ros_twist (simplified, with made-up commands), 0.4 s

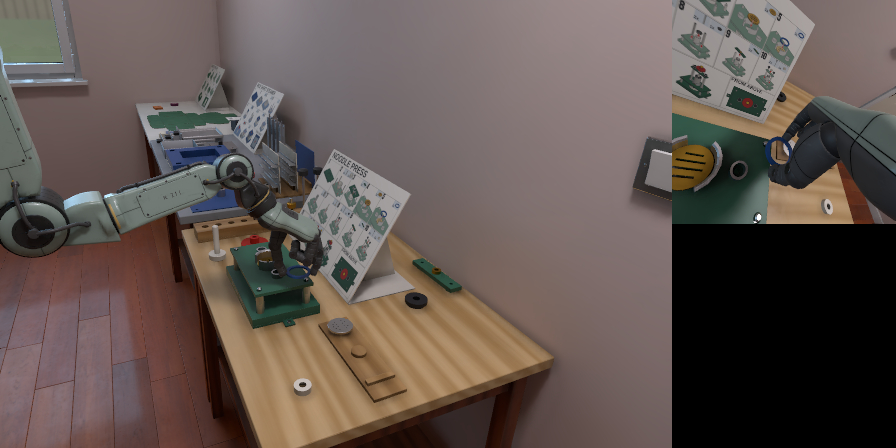R 572 -99 884, 1 -1 -100, 84 -54 1, 30, tips 19 23 149, 19 90 150, 8 54 76, -13 52 67. Base. Camera 80 -871 1397, 56 72 -40, 80 -60 3

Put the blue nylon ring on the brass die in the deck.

twist: {linear: {x: -0.006, y: 0.215, z: 0.039}, angular: {x: 0.00, y: 0.00, z: 0.30}}
gripper: {position: 0.015}
thumb: {thumb_x: 0.000, thumb_y: 0.000, thumb_z: 0.000}
index: {index_x: 0.000, index_y: 0.000, index_z: 0.000}
middle: {middle_x: 0.000, middle_y: 0.000, middle_z: 0.000}
ring: {ring_x: 0.000, ring_y: 0.000, ring_z: 0.000}
cmd_vel: {linear: {x: 0.000, y: 0.000}, angular: {z: 0.000}}
